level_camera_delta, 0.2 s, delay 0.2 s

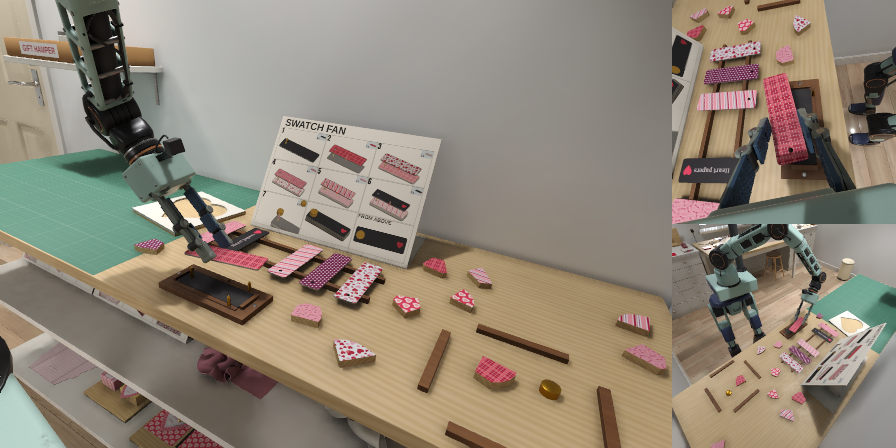R -203 324 621, 61 77 -18, -28 0 -96, 44. Camera 413, 3 40 92, 100 -7 0

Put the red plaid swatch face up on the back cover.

R487519481500524500492
